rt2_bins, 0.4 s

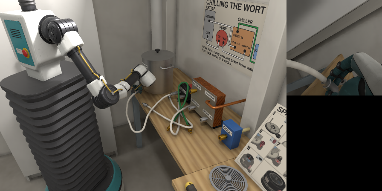R 416 -258 64, 38 17 -91, 22 94 27, 14, tips 15 32 124, 24 60 126, 6 61 125, -10 43 56, -22 42 51. Base. Camera -525 -976 726, 70 51 -51, 56 -83 -5

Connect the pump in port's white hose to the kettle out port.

0 132 174 129 149 126 91 254 128 126 129 128 129 128 128 129 128 128 128 128 128 128 128 128 128 128
